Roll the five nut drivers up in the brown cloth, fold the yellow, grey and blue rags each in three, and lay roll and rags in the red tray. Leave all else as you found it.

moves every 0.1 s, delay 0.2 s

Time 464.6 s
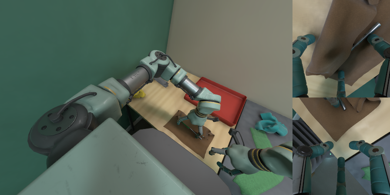C550 R582629268480596519588526461039t500472646i524514647m476514646e637556204 L568643312500600500529500404121t500569647i559466647m440465647e510559344

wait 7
L500499500t500495500i499501500m501501500
L501499501t500487500i491505500m509505500
L501499501t500487500i490505500m510506500
L501498502i490505500m510506500
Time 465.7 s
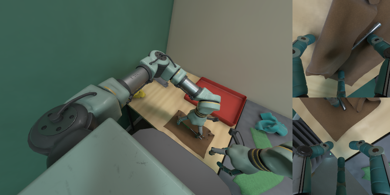C550 R582629268480596519588526461039t500472646i524514647m476514646e637556204 L568644312500600500529500404119t500566647i559466647m441466647e510559344

L501498502i491505500m509505500
L501498502t500498500i496502500m499499500
L501499502t500496500i496502500
L501499502t500499500i496502500
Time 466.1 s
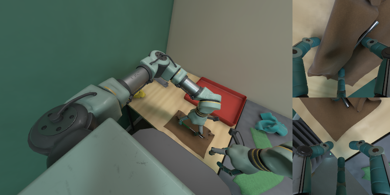C550 R582629268480596519588526461039t500472646i524514647m476514646e637556204 L569643312500600500529500404097t500556647i549472647m451472647e511559344

L501499502t500499500
L500499502t500498500i497502500
L500499502
L501499502
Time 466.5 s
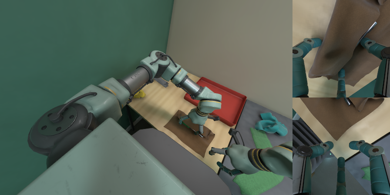C550 R582629268480596519588526461039t500472646i524514647m476514646e637556204 L570644313500600500529500404097t500554647i547473647m447471647e511559344

Lt500498500
Lt500501500i498502500m503501500
Lt500497499i493504499m508504500
Lt500493499i488507499m513507500
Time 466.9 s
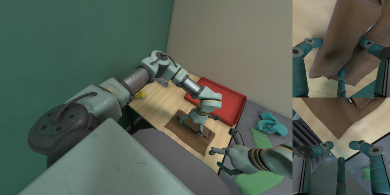C550 R582629268480596519588526461039t500472646i524514647m476514646e637556204 L570644314500600500529500404095t500552647i546473647m447470647e511559343

Lt500491500i487507499m513507500
Lt500489499i487507498m513506499
Lt500492500i491505499
Lt500494499
